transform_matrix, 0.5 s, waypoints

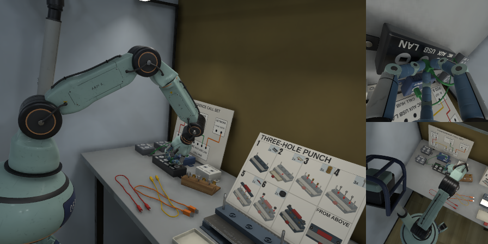R 447 308 61, -26 54 -80, -33 73 60, 13, tips 0 -12 144, 14 7 146, -14 7 146. Base. Camera 242 -911 539, 19 95 -23, 98 -18 7
matrix: -0.905 -0.335 -0.263 0.447 -0.425 0.728 0.538 0.308 0.011 0.599 -0.801 0.061; gripper: 0.013; thumb: 0.000 -0.012 0.144; index: 0.014 0.007 0.146; middle: -0.014 0.007 0.146
base: 0.000 0.000 0.000

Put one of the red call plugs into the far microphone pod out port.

matrix: -0.922 -0.338 -0.188 0.457 -0.387 0.824 0.414 0.275 0.015 0.455 -0.891 0.126; gripper: 0.024; thumb: 0.000 -0.020 0.146; index: 0.018 0.009 0.146; middle: -0.018 0.011 0.147
